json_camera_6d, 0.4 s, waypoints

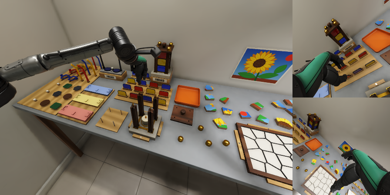R 411 -103 162, 3 73 68, 16 -68 72, 96, tips 15 -12 123, 21 106 124, 4 106 125, -13 107 122, -28 104 102. L -24 -84 537, 2 73 69, -30 66 -69, 26, tips 15 -26 124, 24 -68 125, 6 -68 126, -10 -40 66, -21 -39 60. Base. Head 9 33. Camera 462, -3 -73 -68
{"right": {"position": [0.411, -0.103, 0.162], "rotation": [-0.987, -0.089, 0.132, 0.157, -0.679, 0.717], "gripper": 0.096, "thumb": [0.015, -0.012, 0.123], "index": [0.021, 0.106, 0.124], "middle": [0.004, 0.106, 0.125], "ring": [-0.013, 0.107, 0.122], "little": [-0.028, 0.104, 0.102]}, "left": {"position": [-0.024, -0.084, 0.537], "rotation": [0.952, 0.194, -0.235, -0.304, 0.658, -0.689], "gripper": 0.026, "thumb": [0.015, -0.026, 0.124], "index": [0.024, -0.068, 0.125], "middle": [0.006, -0.068, 0.126], "ring": [-0.010, -0.040, 0.066], "little": [-0.021, -0.039, 0.060]}, "base": [0.000, 0.000, 0.000], "head": [0.151, 0.581]}

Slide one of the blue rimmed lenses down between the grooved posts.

{"right": {"position": [0.410, -0.103, 0.160], "rotation": [-0.987, -0.088, 0.132, 0.157, -0.680, 0.717], "gripper": 0.096, "thumb": [0.015, -0.012, 0.123], "index": [0.021, 0.106, 0.124], "middle": [0.004, 0.106, 0.125], "ring": [-0.013, 0.107, 0.122], "little": [-0.028, 0.104, 0.102]}, "left": {"position": [-0.025, -0.084, 0.536], "rotation": [0.952, 0.193, -0.236, -0.304, 0.660, -0.687], "gripper": 0.027, "thumb": [0.015, -0.026, 0.125], "index": [0.024, -0.068, 0.126], "middle": [0.006, -0.068, 0.126], "ring": [-0.010, -0.040, 0.066], "little": [-0.021, -0.039, 0.060]}, "base": [0.018, -0.009, -0.023], "head": [0.151, 0.580]}
